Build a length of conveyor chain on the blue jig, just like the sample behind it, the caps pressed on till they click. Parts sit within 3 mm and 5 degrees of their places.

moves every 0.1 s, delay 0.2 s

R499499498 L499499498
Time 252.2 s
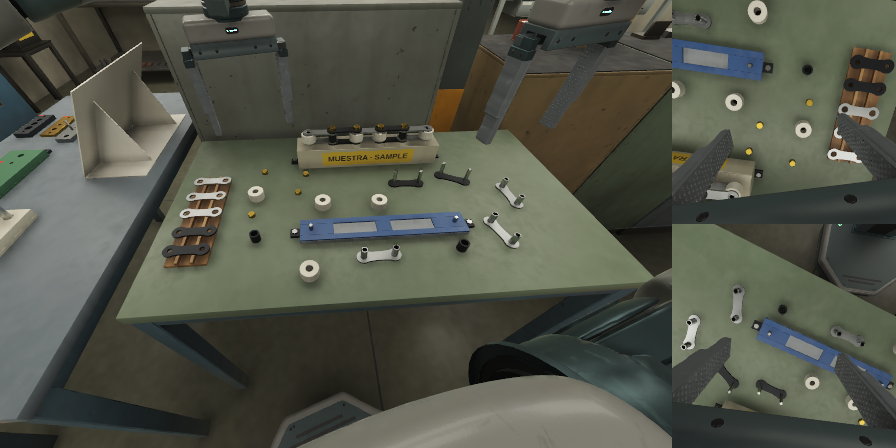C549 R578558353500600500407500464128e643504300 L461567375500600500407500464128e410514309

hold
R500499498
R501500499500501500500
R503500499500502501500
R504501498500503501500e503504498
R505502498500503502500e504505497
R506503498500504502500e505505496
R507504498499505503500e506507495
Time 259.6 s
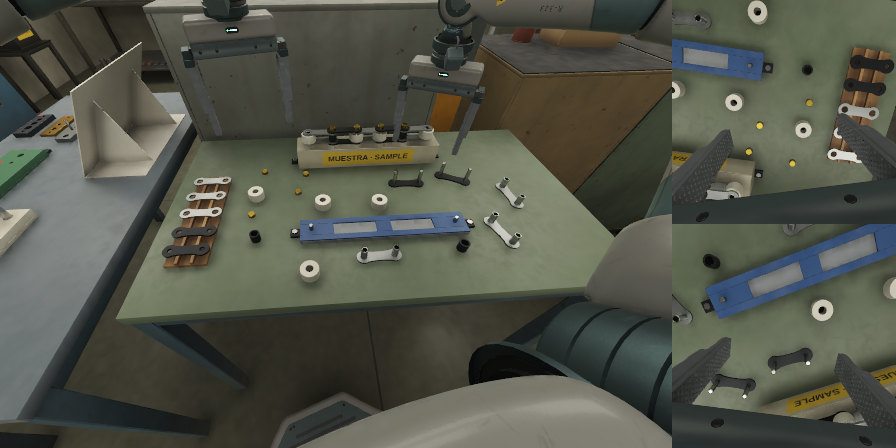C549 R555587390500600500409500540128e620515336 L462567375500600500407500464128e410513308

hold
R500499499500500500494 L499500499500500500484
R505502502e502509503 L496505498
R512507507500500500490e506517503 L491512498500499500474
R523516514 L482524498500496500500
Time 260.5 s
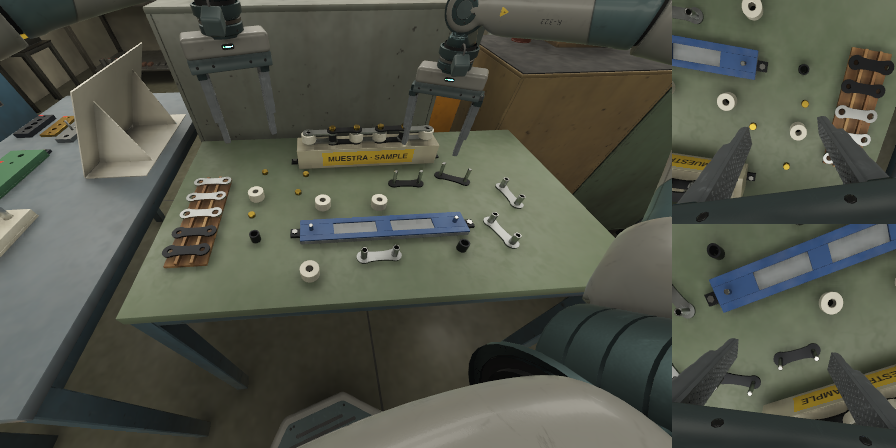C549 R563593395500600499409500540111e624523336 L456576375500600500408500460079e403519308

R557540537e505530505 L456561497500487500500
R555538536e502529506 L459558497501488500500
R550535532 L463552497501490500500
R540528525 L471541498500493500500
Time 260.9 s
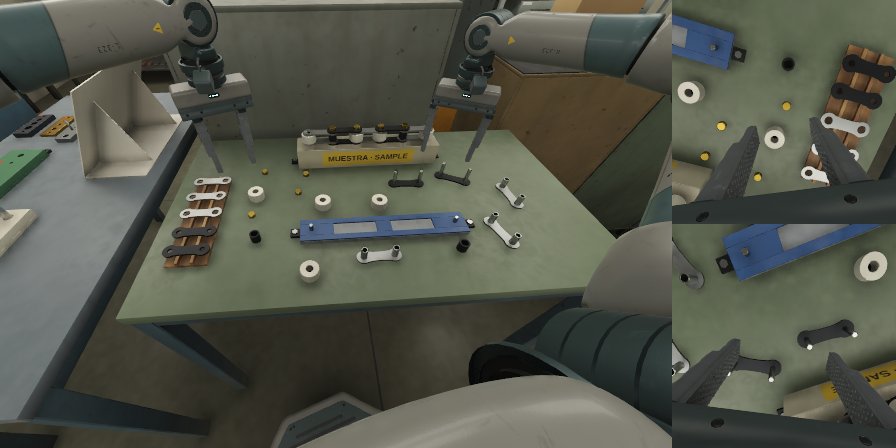C549 R583608409499600499409500541106e627533337 L440598375500600500416500446063e391530305

R529519519 L478530498500496500500
R517510511 L487517498
hold
hold
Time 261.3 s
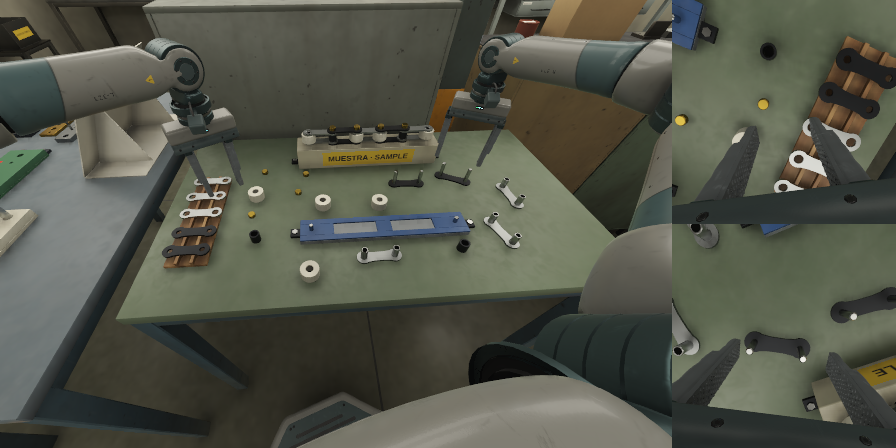C549 R594616417499600499409500541106e627537338 L432610374500600500419500441063e386537303

hold
R500499499
hold
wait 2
L499498497
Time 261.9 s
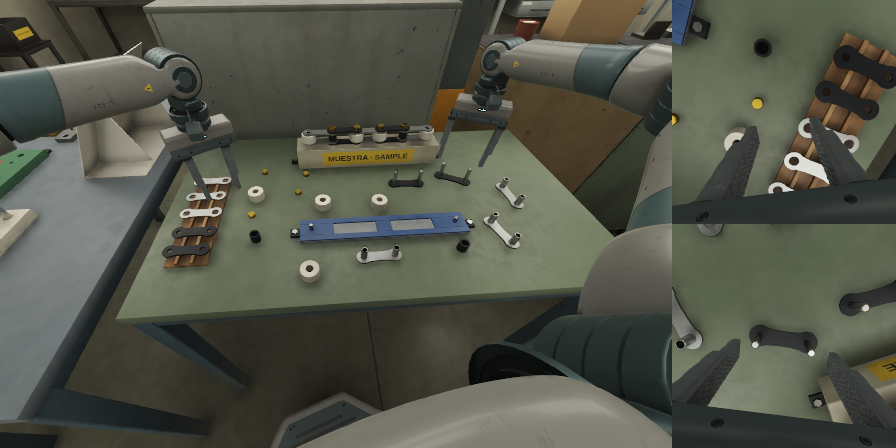C549 R595616417500600500409500541106e626538338 L432611374500600500419500441063e385537303

hold
hold
hold
hold
R499507499500501500500
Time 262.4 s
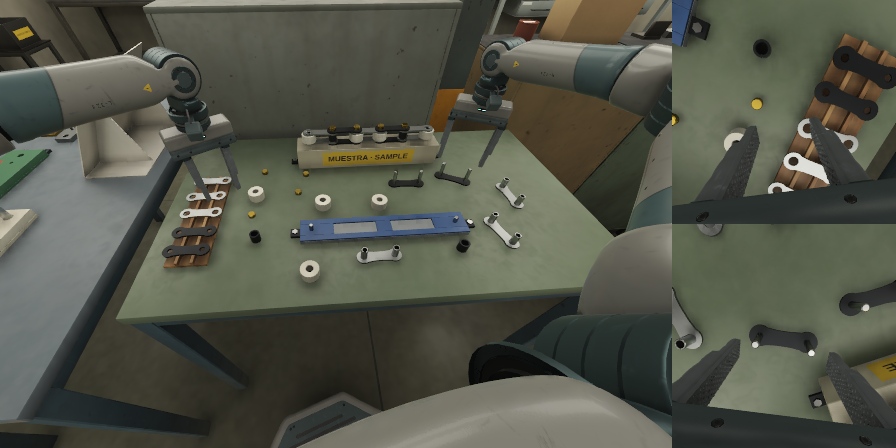C549 R595616417500600500409500541106e626538338 L432610374500600500419500441063e385537302

R500517499
R500528498
R500534498
R500532498
R499525499
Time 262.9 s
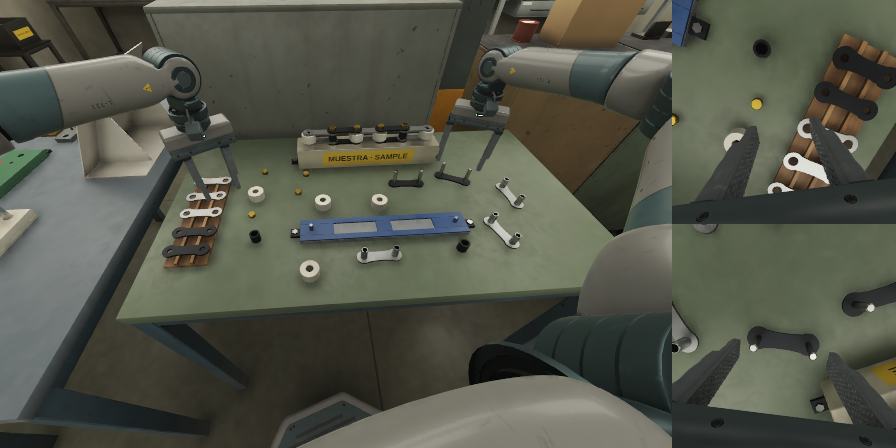C549 R595623417500600500409500542106e626541339 L432610374500600500419500441063e385537302

R499514499
R499506498500500500469
hold
hold
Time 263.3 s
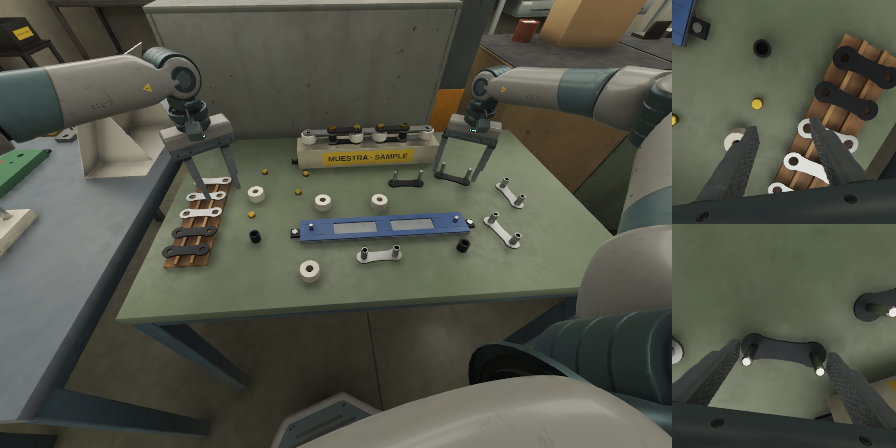C549 R595631417500600500409500542106e625543340 L432610374500600500419500441063e385537302

hold
R500498499
R500491499
R499482498
R494466495500498500500
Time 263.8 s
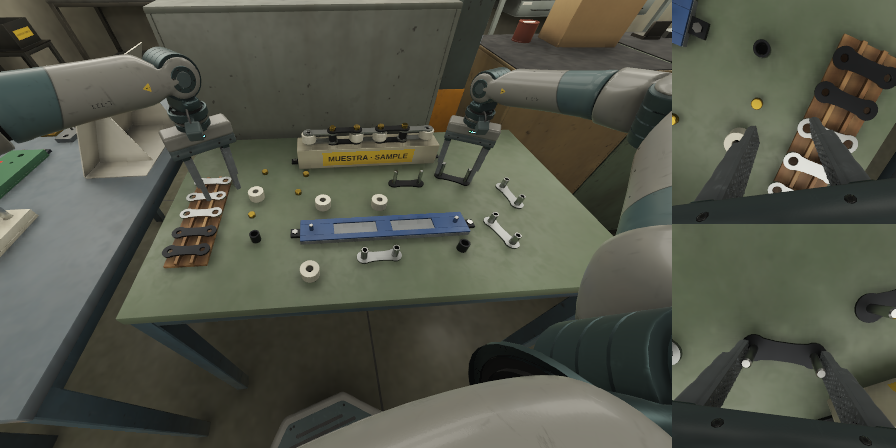C549 R595631417500600500409500542086e626543340 L432610374500600500419500441063e385537302

R486454490500496500500e501483496
R471452480500494500500e502479494
R456458469500492500500
R444472461500491500500
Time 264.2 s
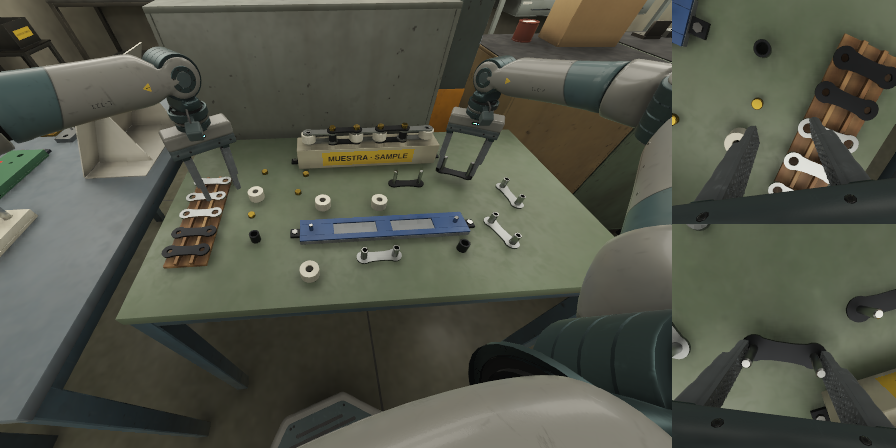C549 R591619415500600500408500539086e627538338 L432610374500600500419500441063e385537302

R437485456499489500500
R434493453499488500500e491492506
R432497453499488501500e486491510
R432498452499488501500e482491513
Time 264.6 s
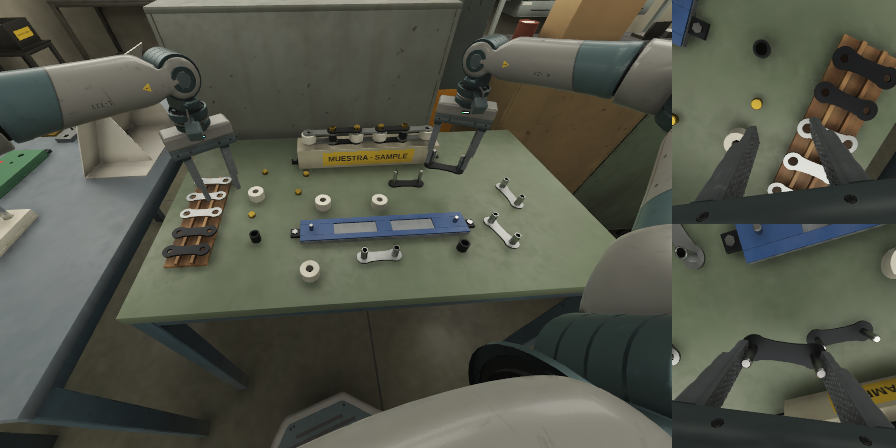C549 R575612404500600500404500529086e627535337 L432610374500600500419500441063e385537302

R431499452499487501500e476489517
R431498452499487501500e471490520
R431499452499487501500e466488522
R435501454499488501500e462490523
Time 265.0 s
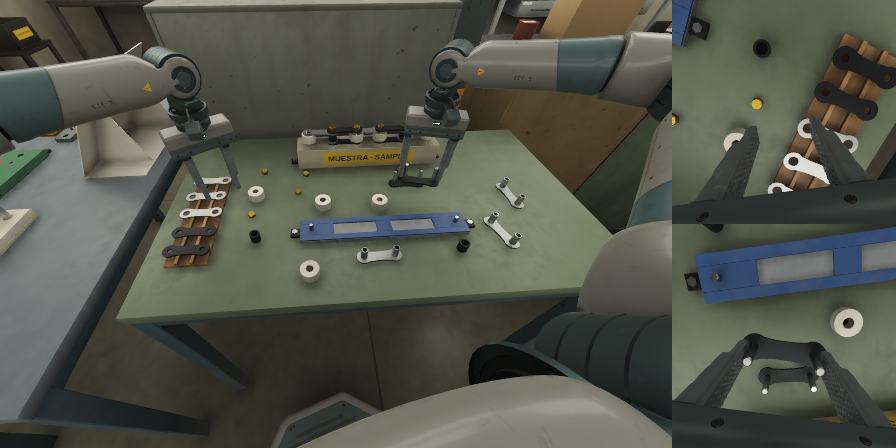C549 R550612387500600500401500514075e621531342 L432610374500600500419500441063e385537302

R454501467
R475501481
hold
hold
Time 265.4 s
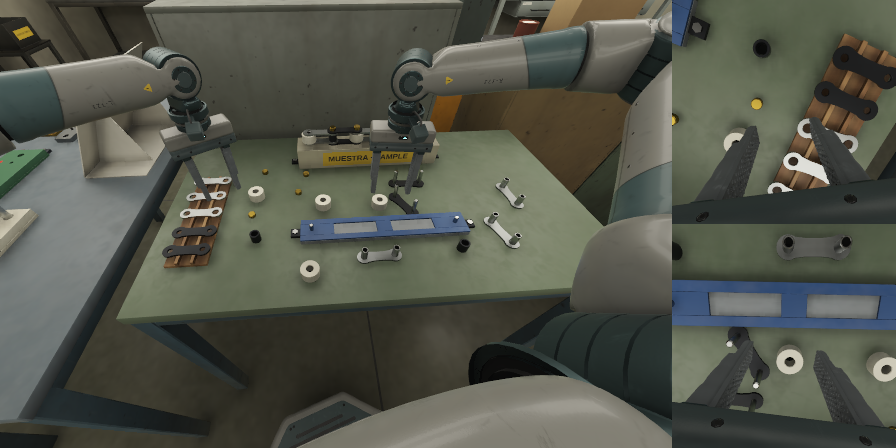C549 R534612376500600500400500504075e612528347 L432610374500600500419500441063e386537303

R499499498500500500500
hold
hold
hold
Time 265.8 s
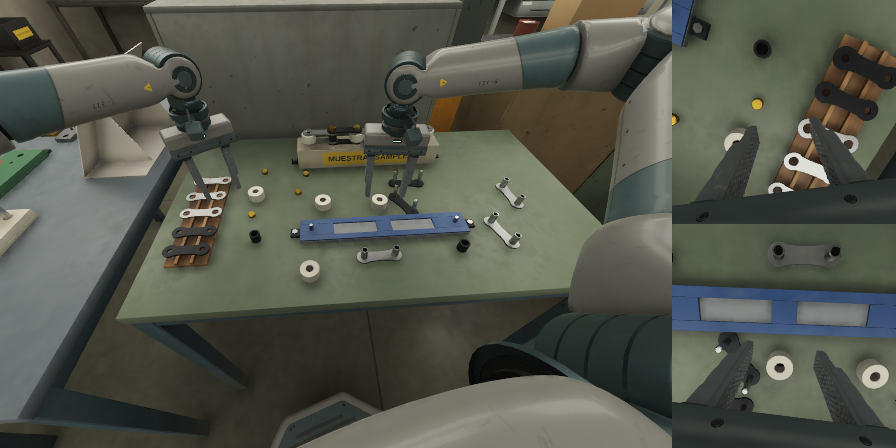C549 R533612375500600500400500503075e611528347 L432610374500600500419500441063e385537302

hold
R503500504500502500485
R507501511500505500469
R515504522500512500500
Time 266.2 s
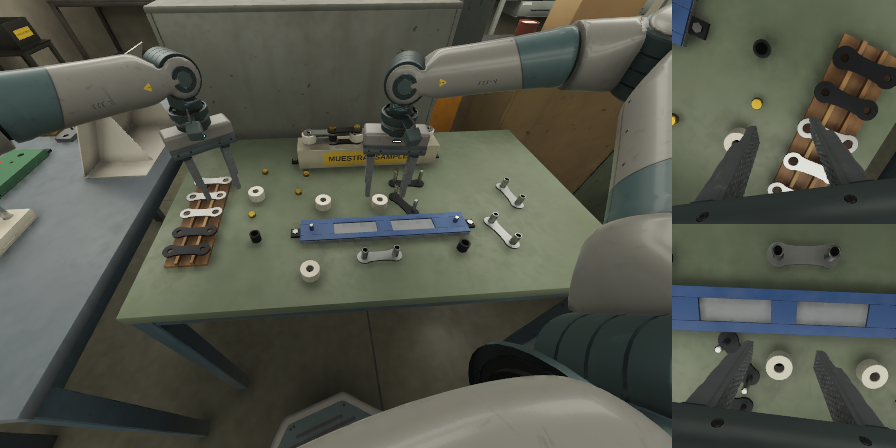C549 R533612375500600500400500503075e612528347 L432610374500600500419500441063e385537303

R521506531500518500486
R525507538501523500500
R526507540501524500500
R523506535501521499500e498503502
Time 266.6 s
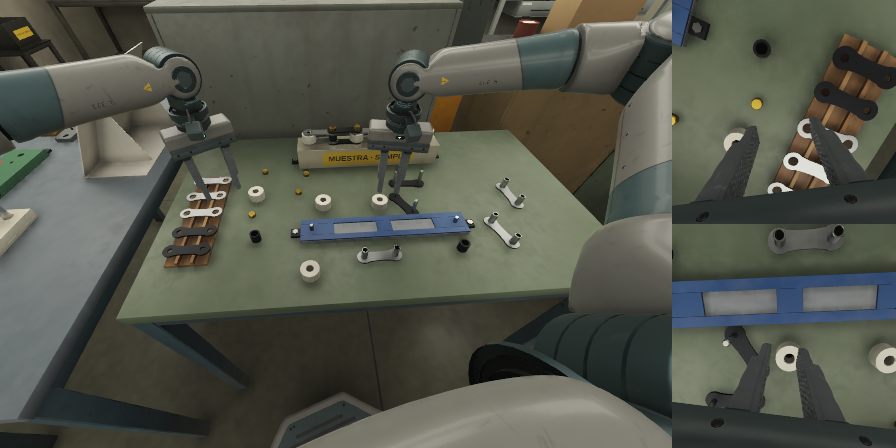C549 R538614383500600499402500518029e614530346 L432610374500600500419500441063e385537303

R518504527501515499500
R510501516
hold
hold
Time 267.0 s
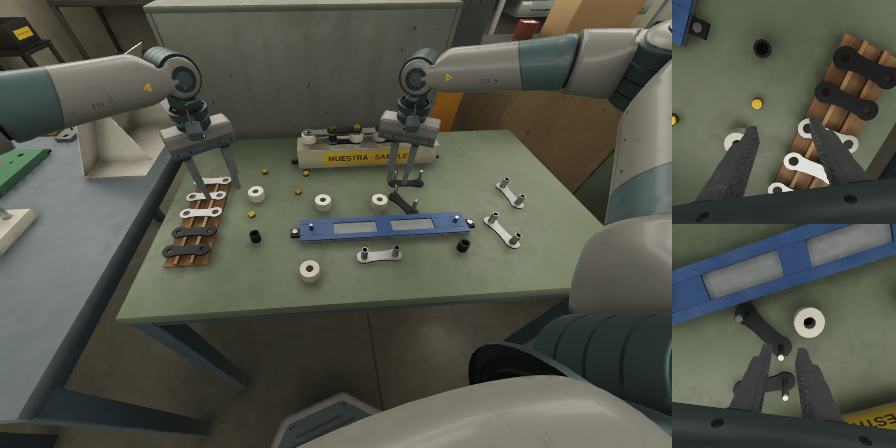C549 R545616394500600499408500539029e614531346 L432610374500600500419500441063e385537302

hold
hold
R500508499
R500517499
R500529499
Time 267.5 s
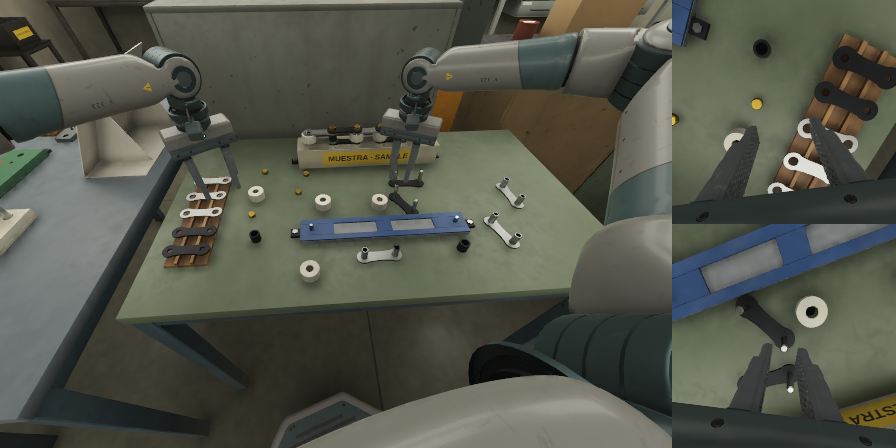C549 R546617396500600500408500540029e614531347 L432610374500600500419500441063e385537302

R500535499
R499533499
R499526498
R499515498
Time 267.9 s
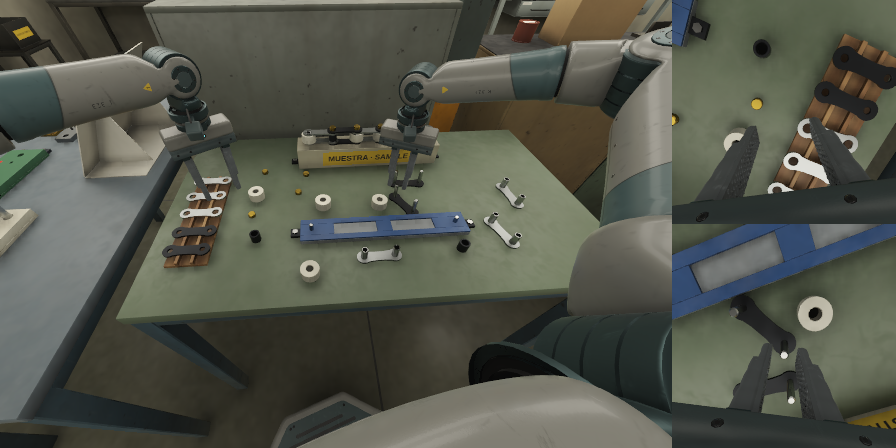C549 R546627396500600500408500540029e613536348 L432610374500600500419500441063e385537302

R500506498500500501471
hold
R500499499
hold
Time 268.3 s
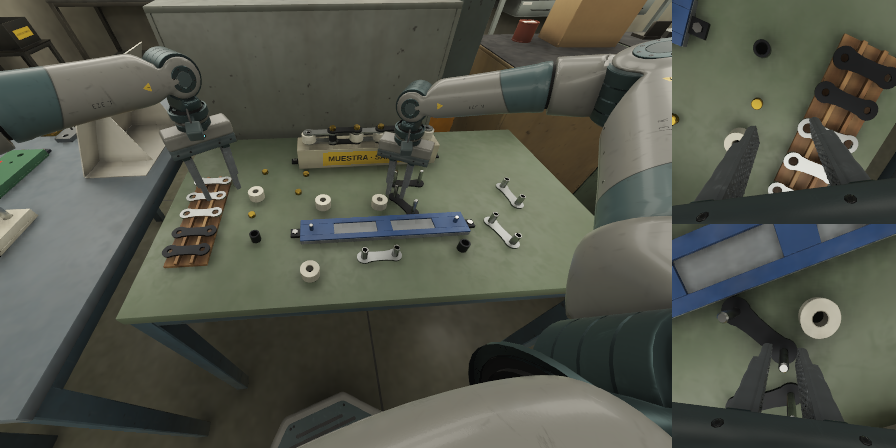C549 R546631396500600500408500540010e613538349 L432610374500600500419500441063e385537302

R499498499
R499490499
R499479499500499500500
R499460498500496500500e499481497
R499442498500494499500
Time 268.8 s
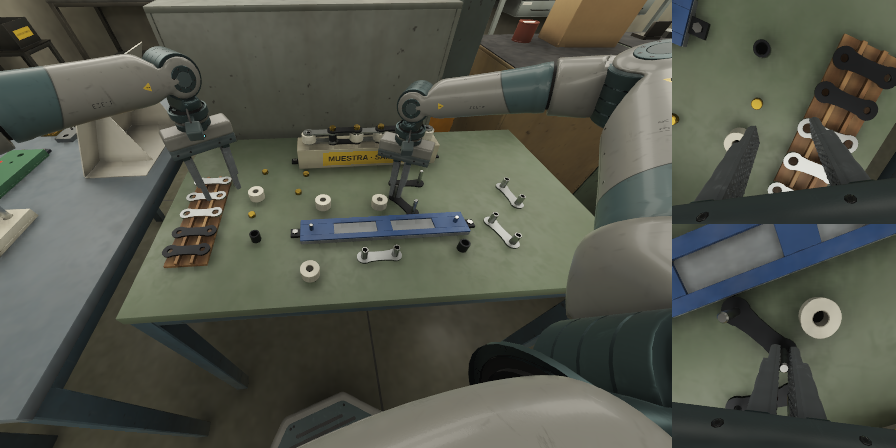C549 R546629396499600500408500540010e613537348 L432610374500600500419500441063e385537302

R498426497500490499500
R496417495500488499500
R494413494500485500500e496468493
R492412492500483500500e492466494
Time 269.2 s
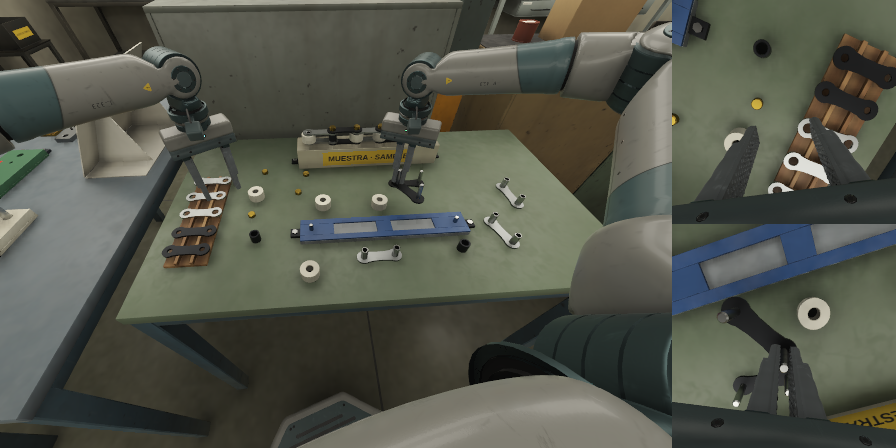C549 R545608395500600500405500531010e614529345 L432610374500600500419500441063e385537302

R487412488500482500500e486464496
R481415483500481499500e482464497
R470426474499480499500e477466500
R458440464499479499500e472468502
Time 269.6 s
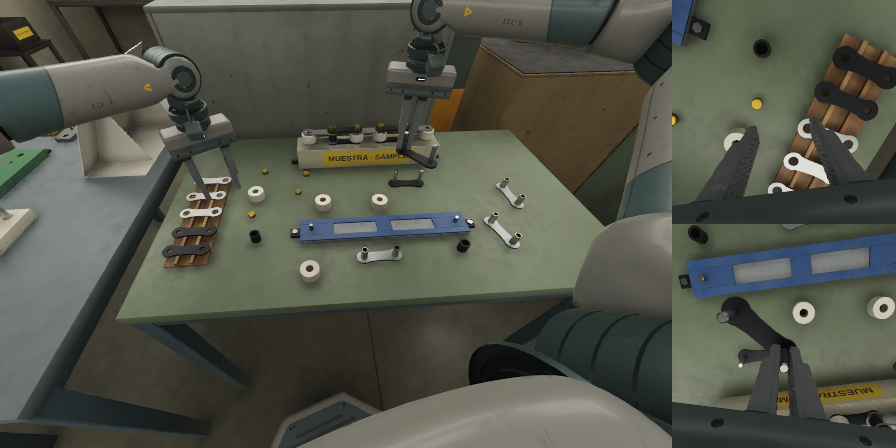C549 R543583393499600501401499514010e612517343 L432610374500600500419500441063e385537302

R446462455500478499500e468474506
R439483449500478500500e465480509
R438506448500478500500e464489513
R443527451499479500500e465499516
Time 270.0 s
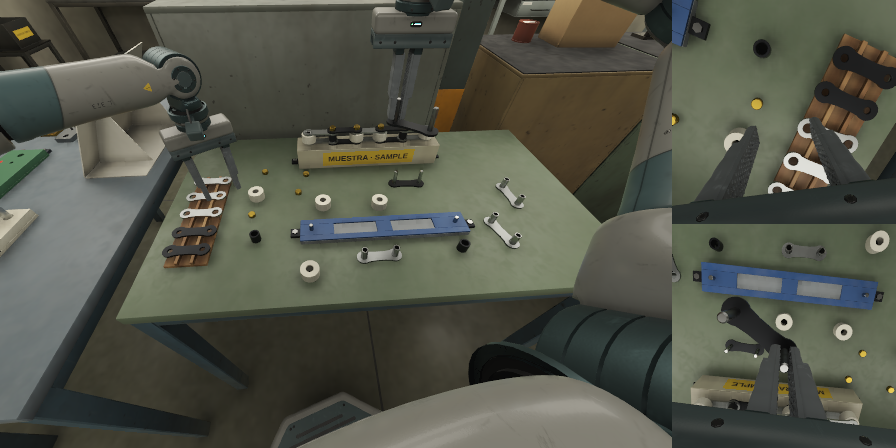C549 R526565379500600501401500487010e603507344 L432610374500600500419500441063e385537302

R454550461499480500500e470513520
R466567471499480501500e476525522
R478579481499481501500e483536523
R486584486499482501500e486540522
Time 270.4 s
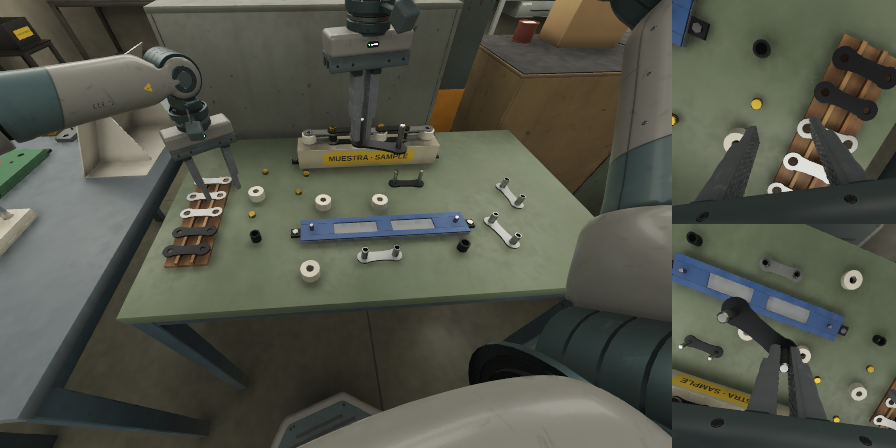C549 R511575367501600501406501466010e593509349 L432610374500600500419500441063e386537303

R491586490499484501500e488543520
R494584493500486500500e488545519
R497574495500488500500e491539515
R498561497500491500500
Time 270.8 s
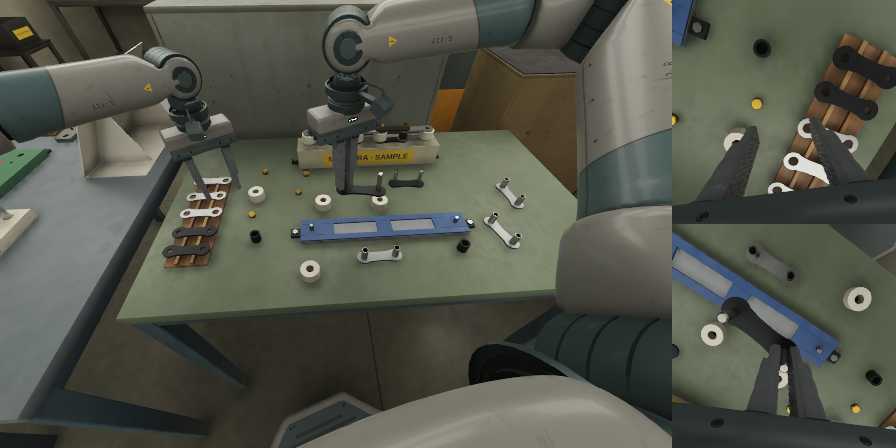C549 R506606363500600500416500446010e589522356 L432610374500600500419500441063e385537302

R500544498
R500530498500497500500
R500516498
hold
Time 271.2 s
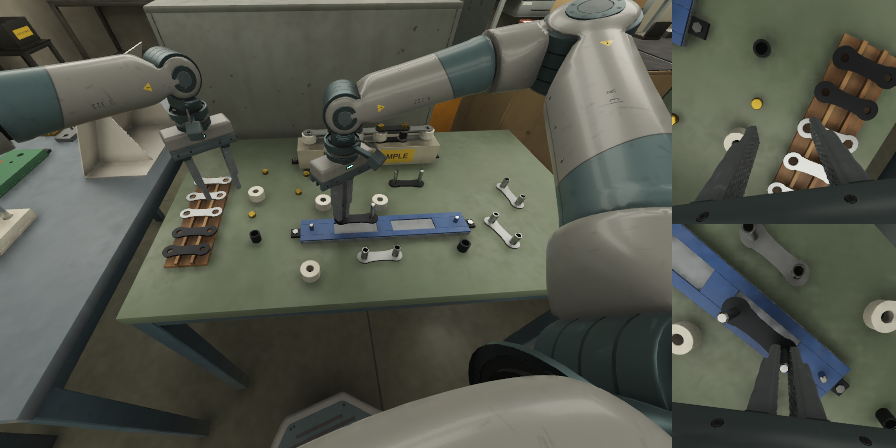C549 R506623362500600499420500440010e587531359 L432610374500600500419500441063e386537302

hold
hold
R500499499
hold
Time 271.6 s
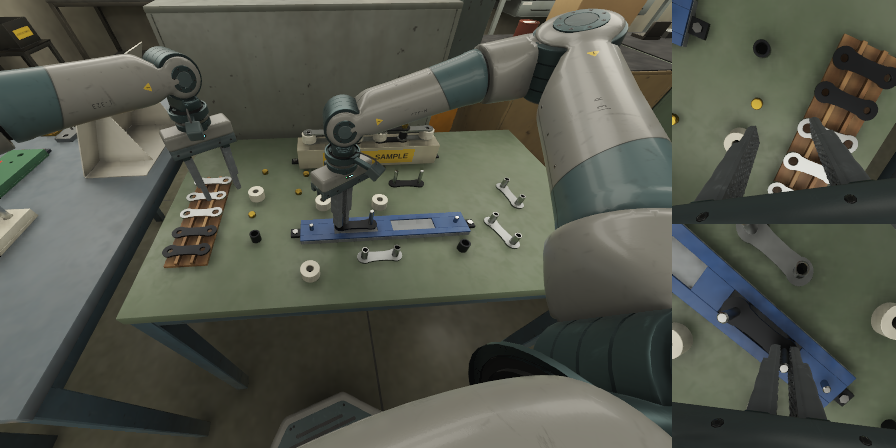C549 R506625362500600499421500439010e587533359 L432610374500600500419500441063e386537302

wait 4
R501499499
R501501500
R501503500
R500504499
R500505499
R499505499
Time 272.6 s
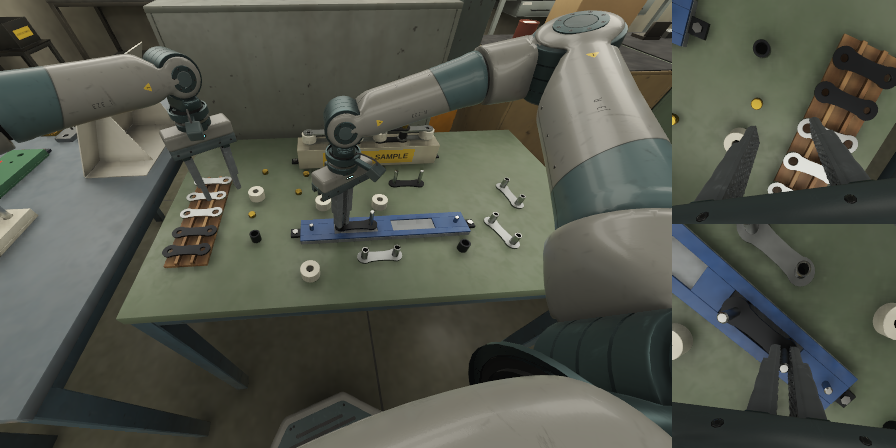C549 R506627363500600499421500439010e587533359 L432610374500600500419500441063e386537302

R500504499
hold
hold
R500500499501500500511
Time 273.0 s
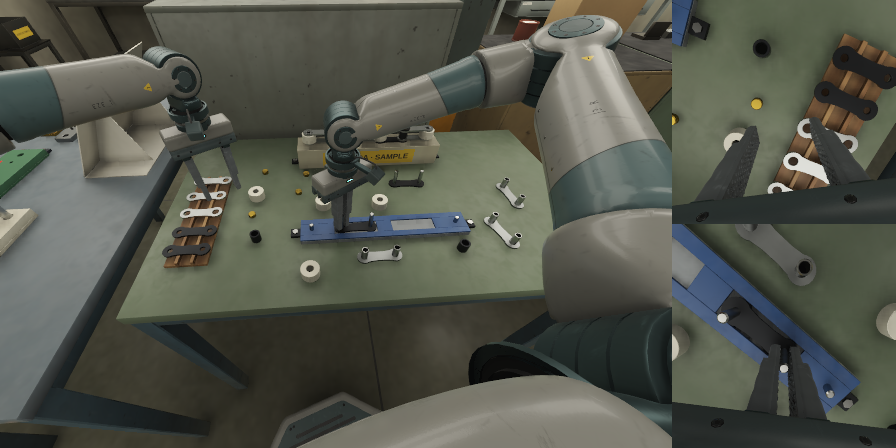C549 R506628363500600500421500439010e586534360 L432610374500600500419500441063e386537302

hold
hold
hold
hold
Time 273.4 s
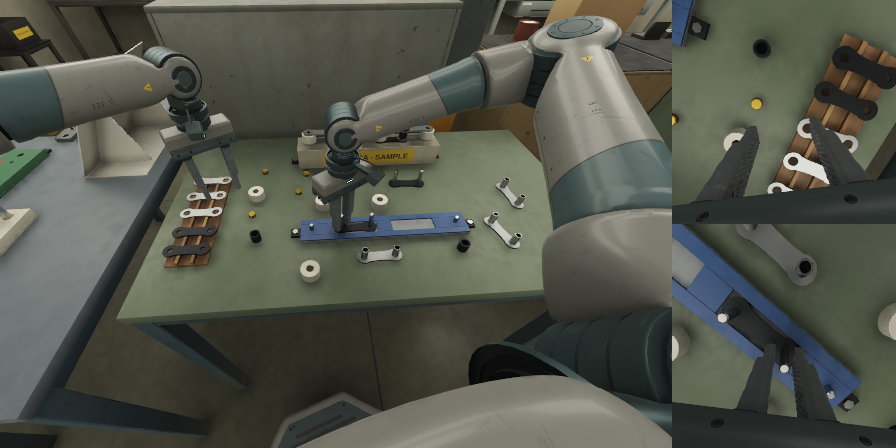C549 R506628363500600500421500439021e586534360 L432610374500600500419500441063e386537302

R500493498
R500484499
R502469501
R505457504500502500500e507479493
R520458517500506500500e519481489
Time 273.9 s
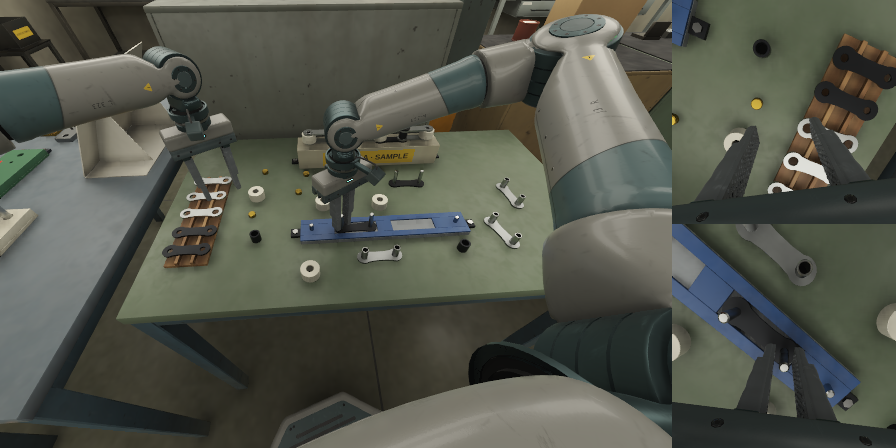C549 R506626363500600500421500439021e587532359 L432610374500600500419500441063e386537302

R537468533500511500500e531490486
R551482546500517500500e540500484
R558492553500521500528e540506484
R560497555500523500500e534509486
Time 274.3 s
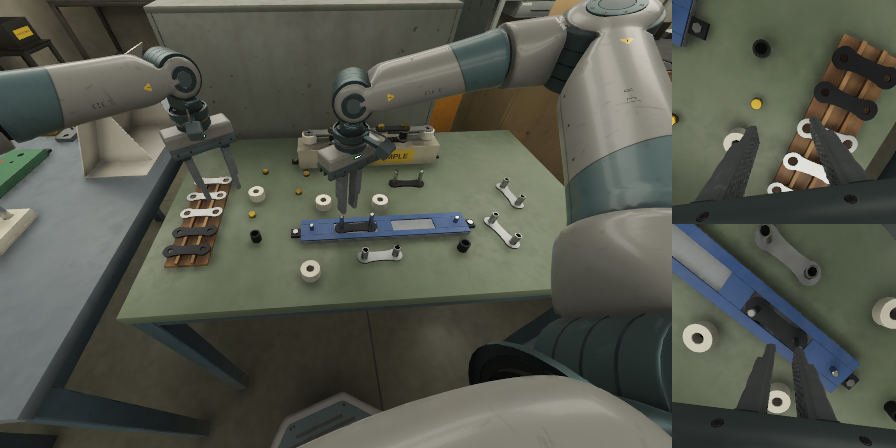C549 R514614370500600501416500446021e597528355 L432610374500600500419500441063e386537303

R561498555500524499540e530509487
R560498555501524499528e524508489
R560499554501524499530
R558501552501521499500
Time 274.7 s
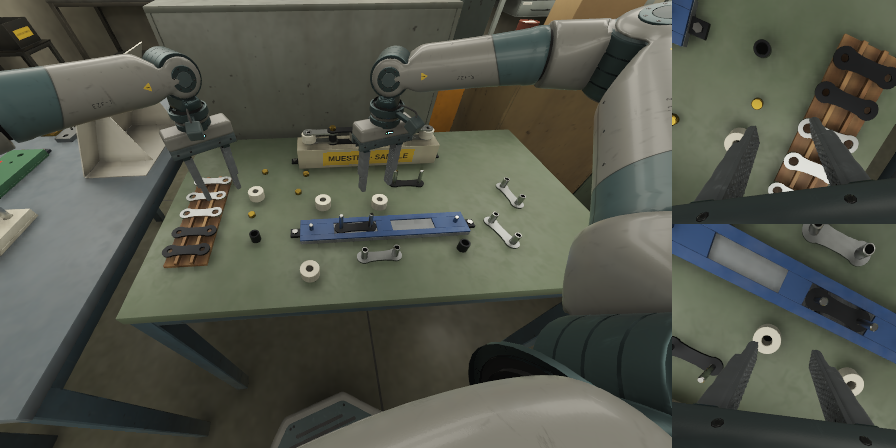C549 R535612391499600500404499473077e609530349 L432610374500600500419500441063e385537302

R553504548501518499500
R542508538501514499500
R529511527501509499500
R516509515501505499500
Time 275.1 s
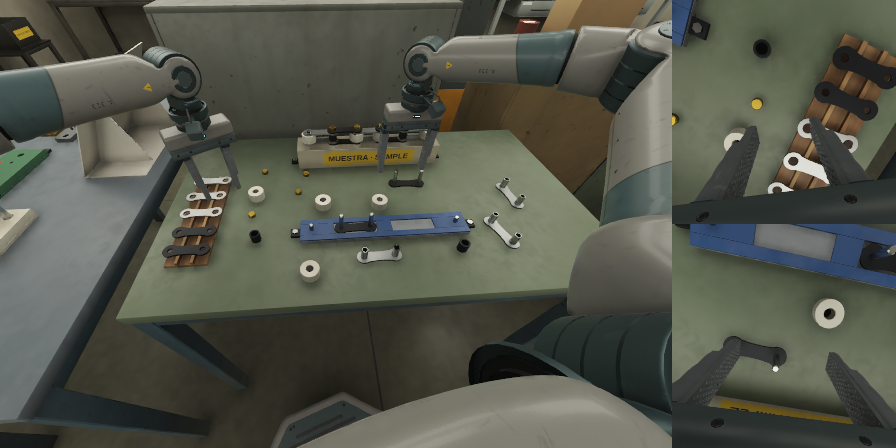C549 R551613405500600499400499492105e613534347 L432610374500600500419500441063e385537302

R507505507
R502501501
hold
hold
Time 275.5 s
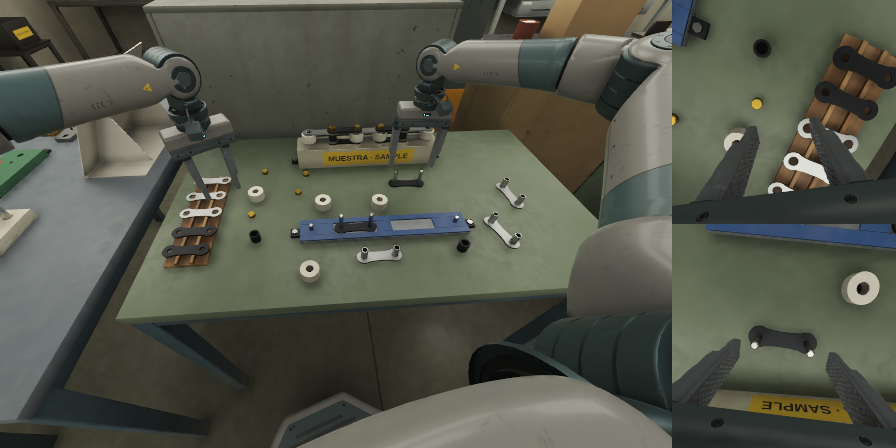C549 R557616411500600500400500499105e613536348 L432610374500600500419500441063e385537302

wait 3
R499498499
hold
hold
R499507499
R499516499
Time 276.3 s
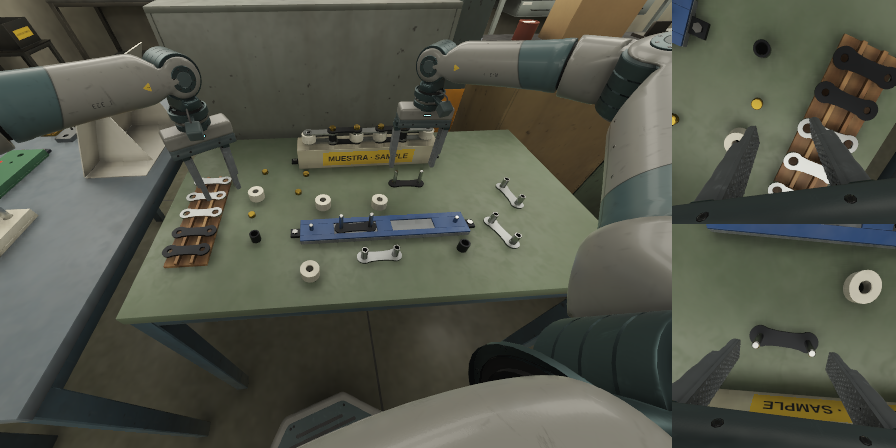C549 R557616411500600500400500499105e613536348 L432610374500600500419500441063e385537302

R499528499e494509505
R499534499500501501500
R500532499
R500525498
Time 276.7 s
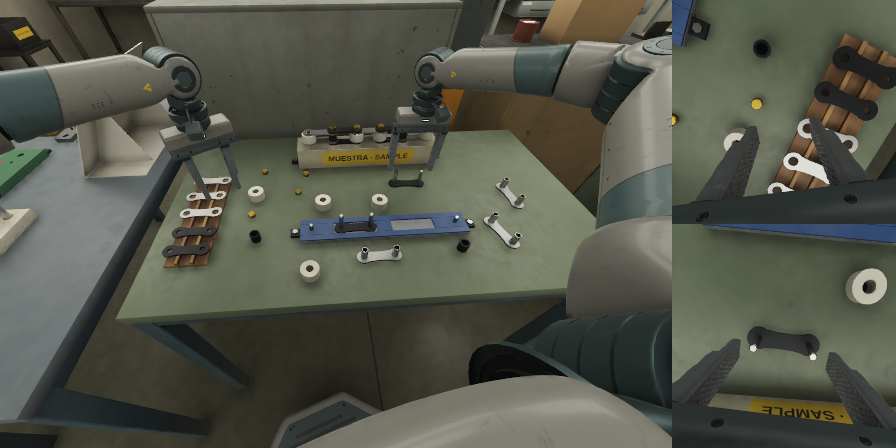C549 R557624411500600500400500499105e612538349 L432610374500600500419500441063e385537302

R500514499
R499506498501500500470
hold
hold
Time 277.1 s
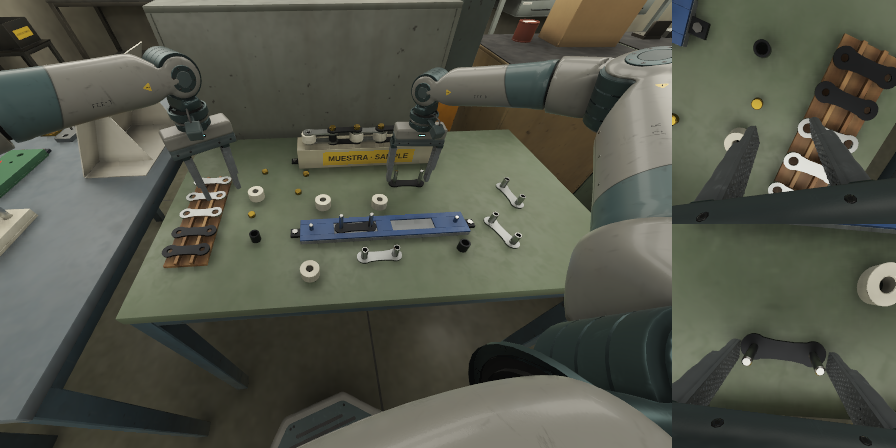C549 R557631411500600500400500499105e612541349 L432610374500600500419500441063e385537302

hold
R500497499
R500490498
R499481495500499500500
R497471481
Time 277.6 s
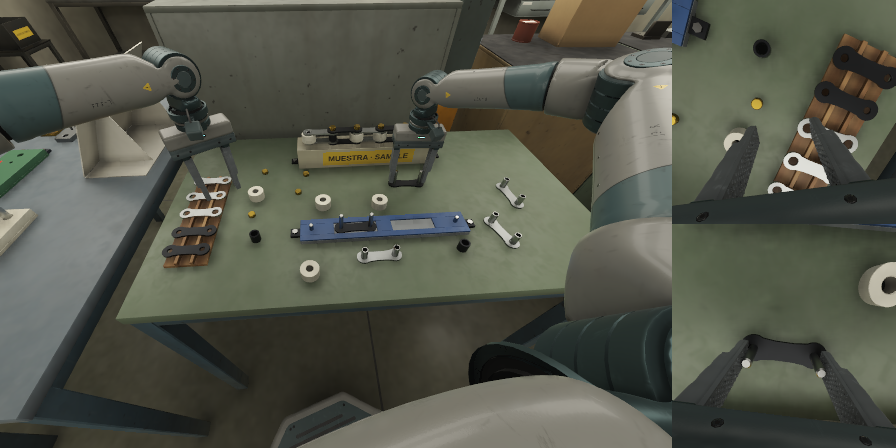C549 R557631411500600500400500499086e612541349 L432610374500600500419500441063e385537302

R495467463500498500500
R494473442500498499500e525489481
R493483426499497500500e528492478
R493492418499496500500
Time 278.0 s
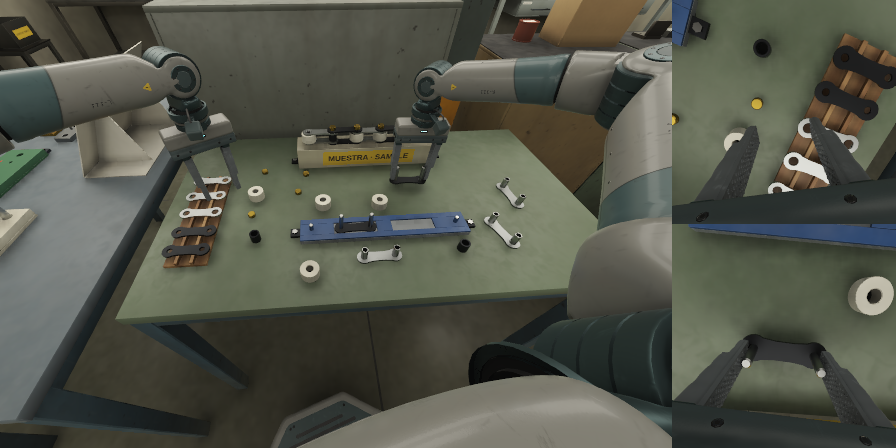C549 R556623404500600501400500498086e618537344 L432610374500600500419500441063e385537302

R492498418499496500500
R493503428
R494507441498498500500
R496511459
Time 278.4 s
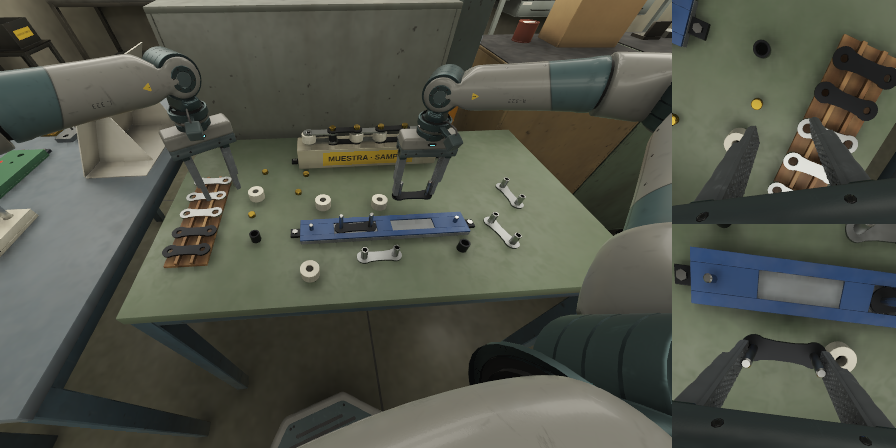C549 R554620379500600501400500494086e628537337 L432610374500600500419500441063e385537303

R497513475
hold
R499505494
hold
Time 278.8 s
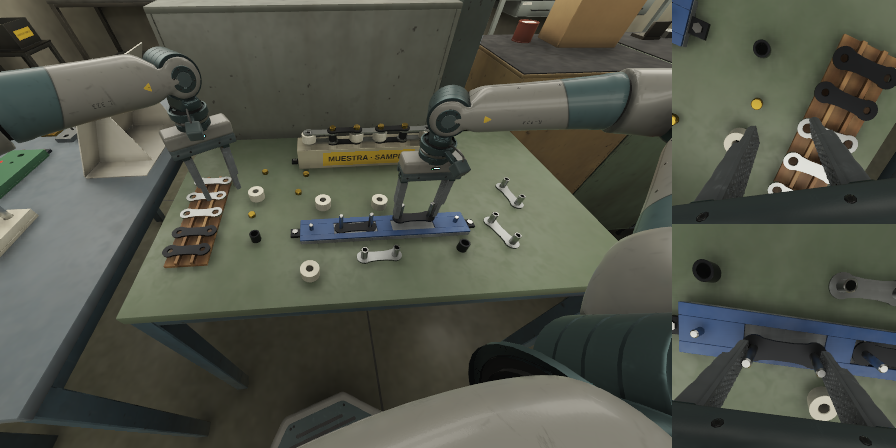C549 R553625366500600500400500493086e630539336 L432610374500600500419500441063e385537303

hold
hold
R499498499
R499499499
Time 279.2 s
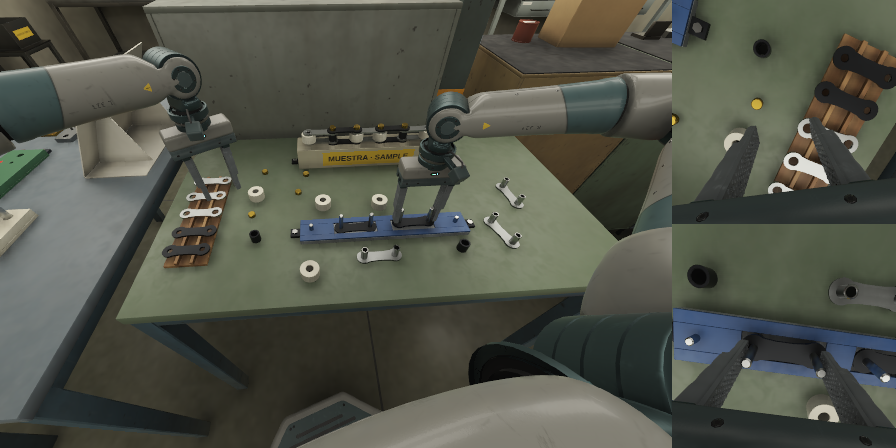C549 R553625366500600500400500493086e630540335 L432610374500600500419500441063e385537302

R500500500
R500502500501500500500
R500504500
R500505499e496499503
R500506498
R500504498
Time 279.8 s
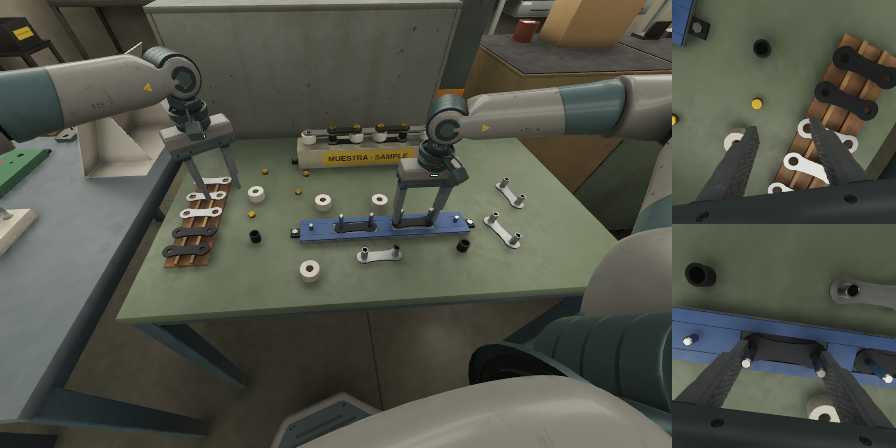C549 R553627366500600500400500493086e630540336 L432610374500600500419500441063e385537302

hold
R499500499
hold
hold
R499500499500500500511
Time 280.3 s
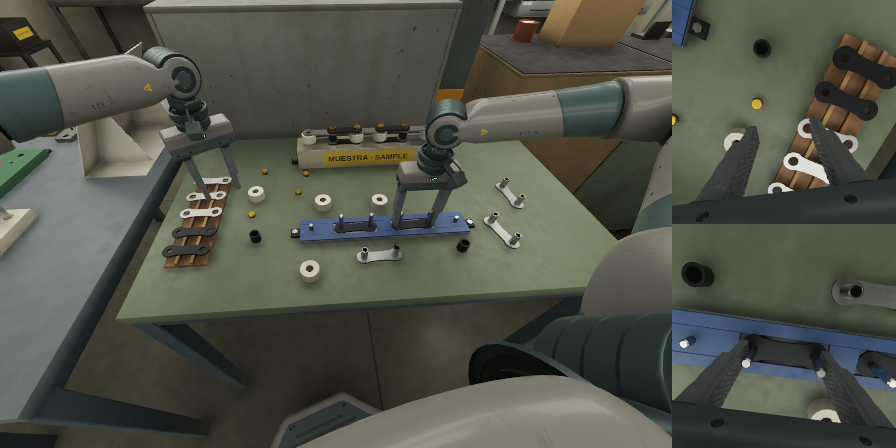C549 R553628366500600500400500493086e630540336 L432610374500600500419500441063e385537303

hold
hold
hold
R500494498500500500503
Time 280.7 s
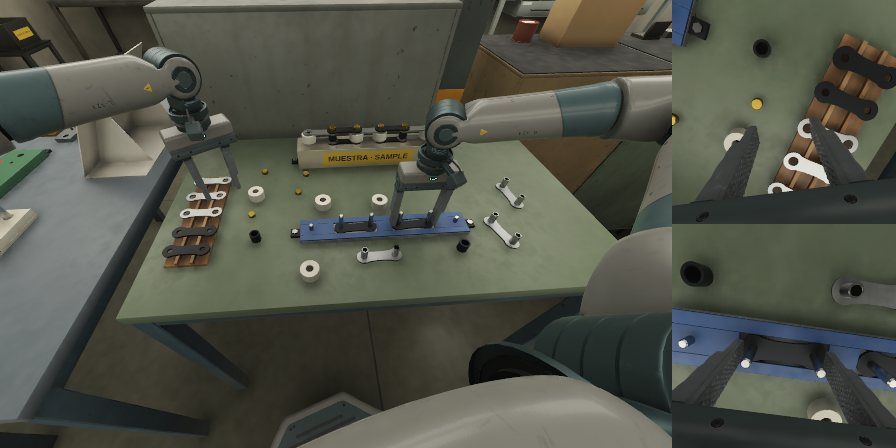C549 R553629366499600500400499493097e630540336 L432610374500600500419500441063e385537303

R500487499
R503475499500502500503
R508462499501504499500
R524461497500513499504
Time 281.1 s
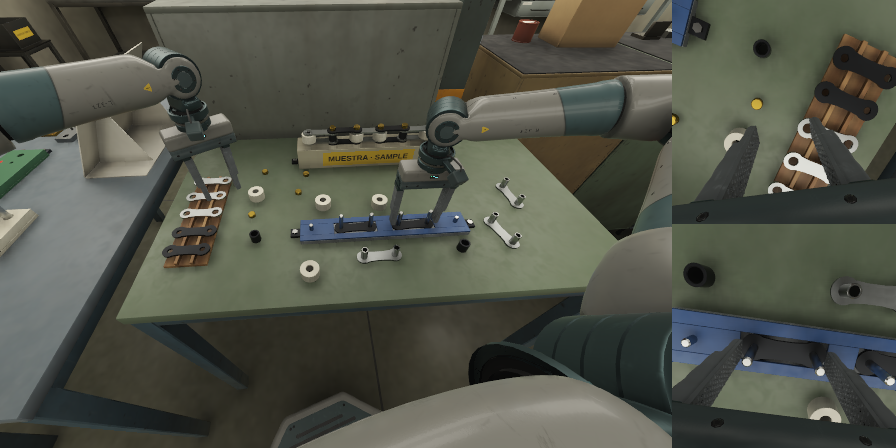C549 R553624366499600500400499494103e630539335 L432610374500600500419500441063e385537302

R546470495500526499500
R566483493500540500503
R577492493500550500500
R580497492500555500500
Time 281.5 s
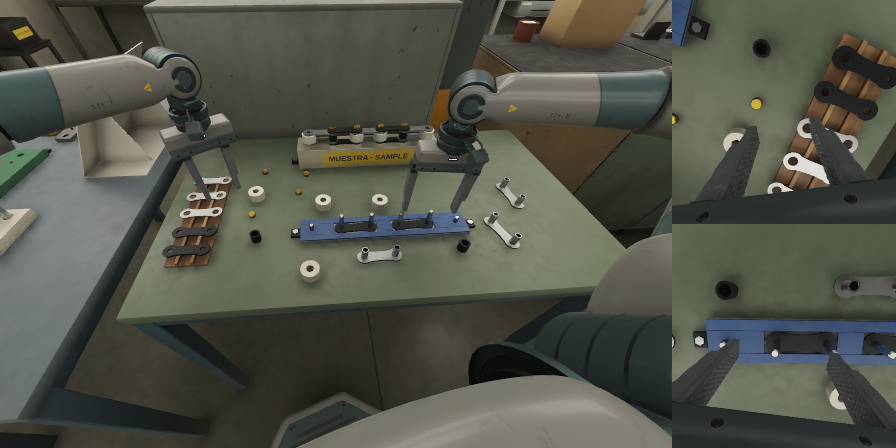C549 R569615365500600500403499525110e640541325 L432610374500600500419500441063e385537303

R580499492500558499500
R577500492499556499500
R573500493499549498500
R563502494500539498500e515525462
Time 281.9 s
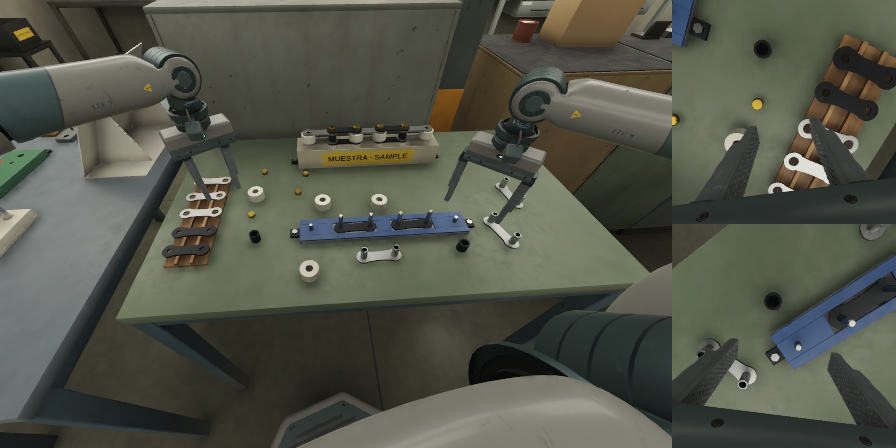C549 R591615363499600500432499573110e653552305 L432610374500600500419500441063e385537303

R548505495500527498500e510519472
R531505497500516499500e505513484
R516503498e502506493
hold
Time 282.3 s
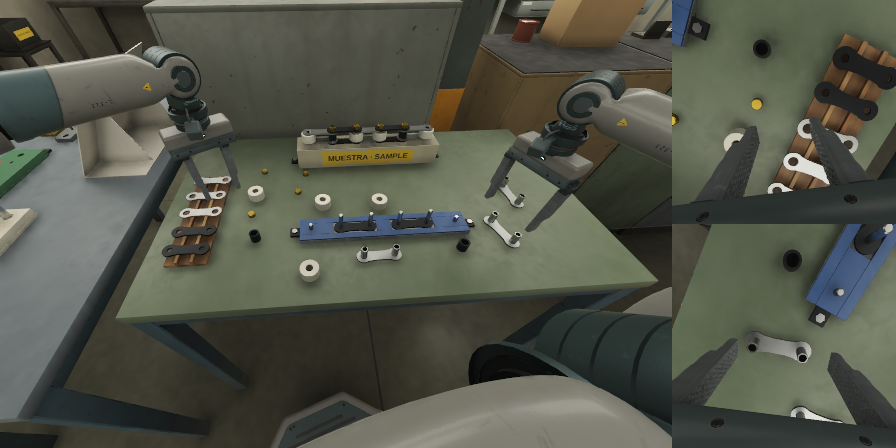C549 R609616362500600500462500593110e658559293 L431610374500600500419500441063e385537303

hold
hold
hold
R500507499
R500517499
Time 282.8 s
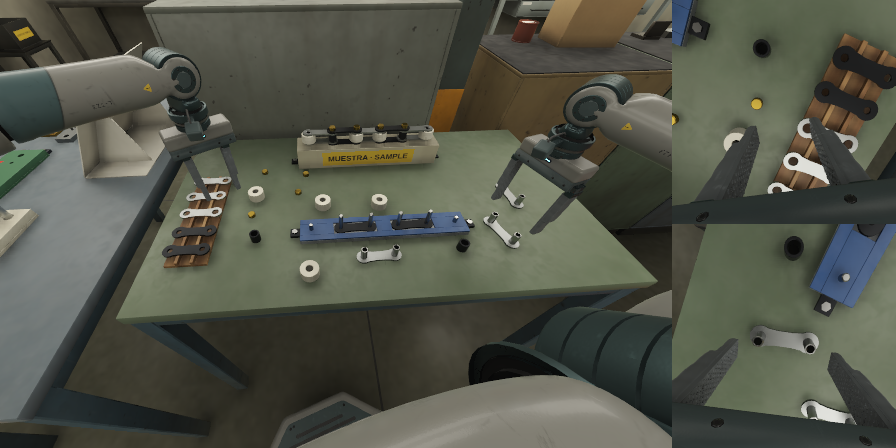C549 R611617362500600500464500593110e658560292 L432610374500600500419500441063e385537303

R500530499501501500500
R500536499
R500534499
R500526499
